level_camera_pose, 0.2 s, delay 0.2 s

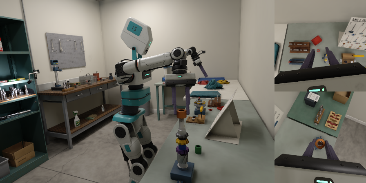R 174 243 744, -6 92 -38, -99 0 16, 41. L 611 204 1633, 45 88 -12, -27 0 -96, 48. Base. Camera 1325, -1 19 98, 100 7 0
R544561436494592462401500516041 L653551658545588488473500404048 B500500500

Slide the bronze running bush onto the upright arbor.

R544568436494592462401500516032
